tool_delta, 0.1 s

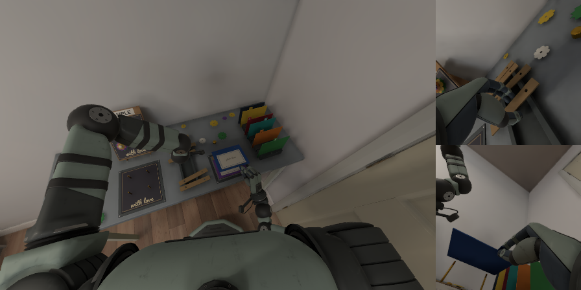R 104 598 266, -54 6 84, 18 -97 19, 0, tips 13 32 104, 14 42 105, 6 38 53, -8 36 47. L -173 662 362, -1 100 0, 45 0 -89, 27, tips 12 -19 104, 20 -58 105, 5 -59 105, -9 -34 55. Base. Head -6 57. Camera 685, 0 84 54, 100 0 0

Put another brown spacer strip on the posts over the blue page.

R498493501500500500501t502512496i502490496m500500500r500500500 L500501502500500500491t500495500i500505500m500505500r500500500
